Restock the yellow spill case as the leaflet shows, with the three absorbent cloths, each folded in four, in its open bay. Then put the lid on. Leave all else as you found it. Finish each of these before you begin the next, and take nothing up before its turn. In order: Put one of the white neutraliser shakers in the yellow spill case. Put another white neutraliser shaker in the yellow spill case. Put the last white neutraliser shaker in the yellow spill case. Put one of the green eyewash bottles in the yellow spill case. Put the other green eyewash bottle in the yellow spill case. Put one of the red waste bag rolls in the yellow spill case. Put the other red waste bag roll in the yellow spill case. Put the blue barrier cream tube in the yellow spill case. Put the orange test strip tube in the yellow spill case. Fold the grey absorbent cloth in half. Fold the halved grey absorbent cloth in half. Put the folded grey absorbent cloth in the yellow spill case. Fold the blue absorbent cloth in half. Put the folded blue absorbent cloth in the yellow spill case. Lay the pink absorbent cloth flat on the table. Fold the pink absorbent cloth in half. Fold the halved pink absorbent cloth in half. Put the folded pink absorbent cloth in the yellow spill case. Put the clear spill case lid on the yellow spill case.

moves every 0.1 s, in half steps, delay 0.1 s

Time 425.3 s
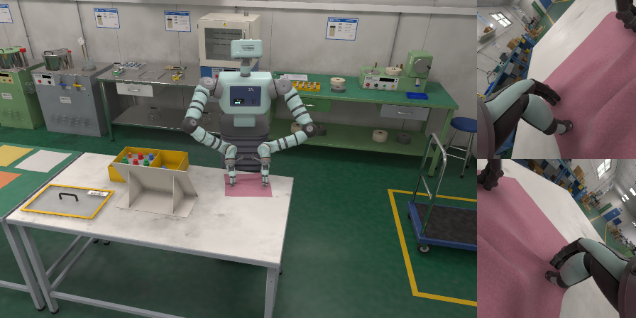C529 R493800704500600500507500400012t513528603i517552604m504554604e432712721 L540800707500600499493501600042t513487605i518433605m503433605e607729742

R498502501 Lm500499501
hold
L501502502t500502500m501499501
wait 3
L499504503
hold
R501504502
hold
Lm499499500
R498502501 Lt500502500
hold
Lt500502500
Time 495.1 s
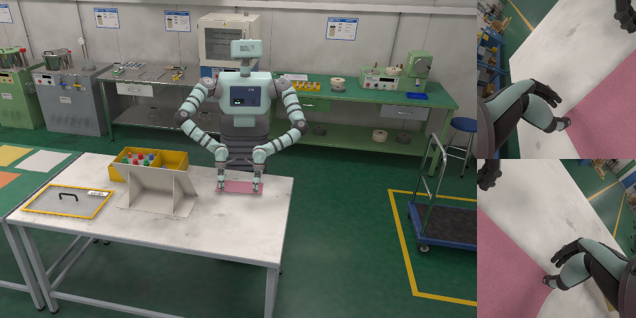C529 R478788683503597526490526404029t512519605i518560606m503560605e421699720 L525788678502597526510474596034t512483604i518437605m503437605e590716723

Rm500504500
hold
hold
R502494504500496500500 L502494504
R503492505497490499500i500501500 L506490504497500499500
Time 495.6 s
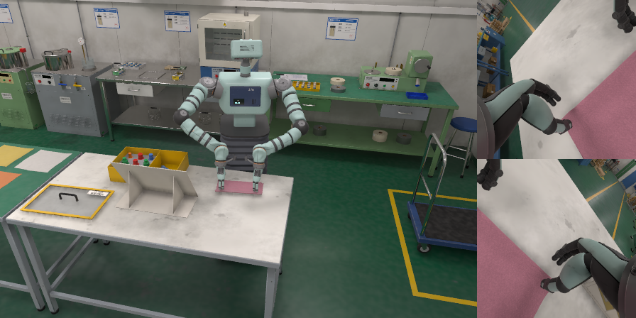C529 R478787683502597526491526404040t512513605i518565606m503566605e421699719 L526787678502597526510474596040t512487604i518434605m503434605e590715723

R505490506493486499500 L512484506496500500500
R507490510493482499500m500501500 L514480506494502501500
R508488512490476498500 L517478507492500502500
R510486511488474497500t500499500i500501500 L518476509492500502500
R510488511489474496500 L520476510491500500500
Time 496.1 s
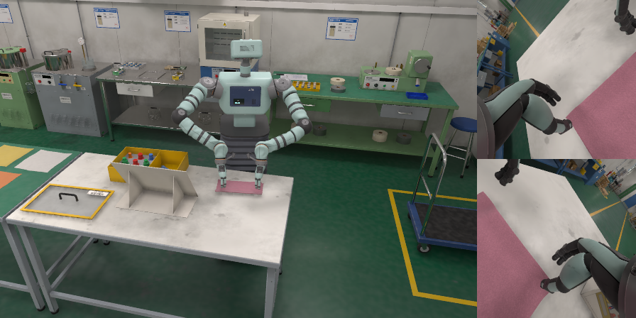C529 R480785685500598517511517402041t512513605i518566606m503566605e418698721 L529782679502598519511481598040t512487604i518434605m503434605e597714724

R511490513490472498500m500501500 L522478509491500500500
R511490513488472499500 L520478510494500501500
R512490512488474497500t500499500i500501500m500501500 L520476510494500501500
R512492512489474496500 L520478510491500500500
R512494512489472496500t501499500i500501500m500501500e495496503 L520480510491500500500
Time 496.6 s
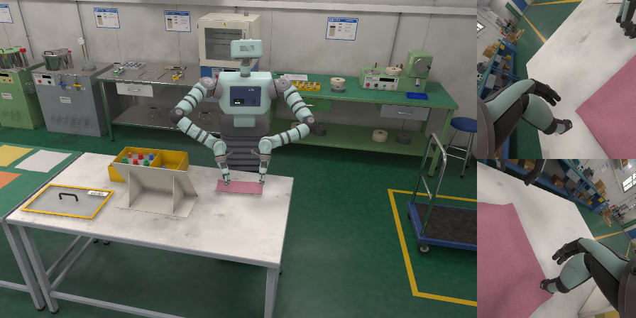C529 R483783687499600507536507407043t512512605i518567606m503567605e414698723 L535777681501599511511489599040t512487604i518434605m503434605e605711727

R513496514490472498500 L519480513492500502500
R512496512492472497500t500499500i500501500 L519480513492500502500
R516496510495472498500t500499500 L521480512492500502500
R519498511497472499500m500501500 L521480512491500500500
R521500512500470500500t500499500 L519482513493500499500
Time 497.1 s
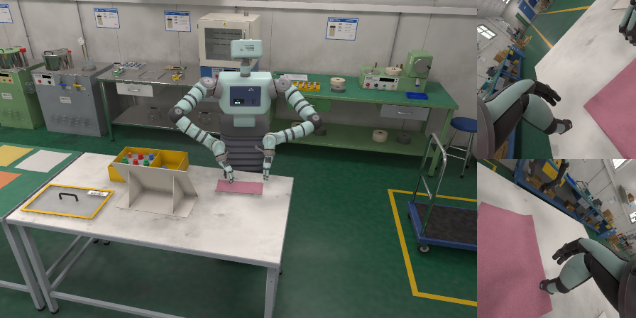C529 R488783690500600500560500420045t513511605i518568606m503568605e414697723 L541772684500600503511497599040t512487604i518434605m503434605e612710731

R522500514500470500500t500499500i500501500 L519482513494500501500
R524500513500470500500 L521482512e521484507
R526500512502470499500t500499500m500501500 L522482514500498500500
R528502511502472499500 L522484514500496500500
R526502512500472500500t500499500i500501500 L520484515
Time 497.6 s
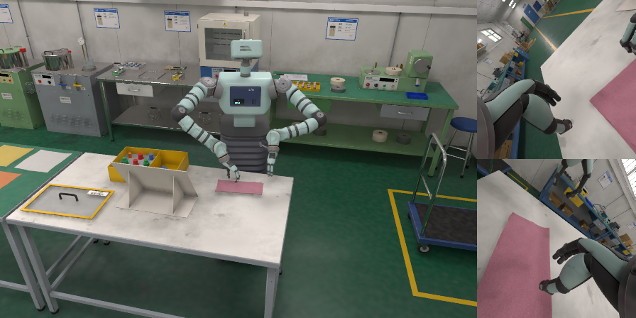C529 R495784693500600500581500441047t513510605i518569606m503569605e420693718 L547768687500600500509500600040t512487604i518434605m503434605e618706734

R524504513500470500500 L520484515500498500500
R523504511500470500500 L520484515
R523504511500470500500 L521484516500498500500
R520506510500470500500t500499500m500501500 L521486516499496498500
R517508507500472500500i500501500 L519486517
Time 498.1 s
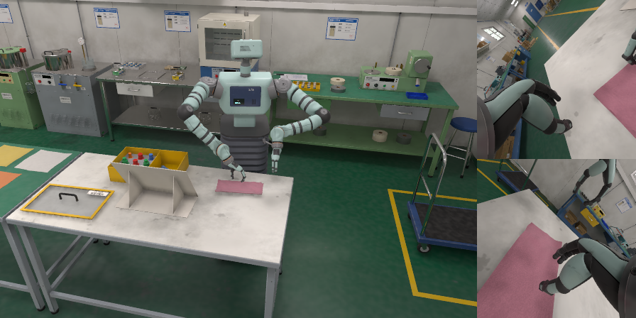C529 R501786696500600500594500467048t513509605i518570606m503570605e430689713 L553764691500600500507500600040t512487604i518434605m503434605e624703738

R514510506500472500500 L520486519502498499500
R509510505500472500500 L522486518
R504514503500476500500 L519486517500496500500
R500524504500486500500 L518488518
R499534503 L516490515
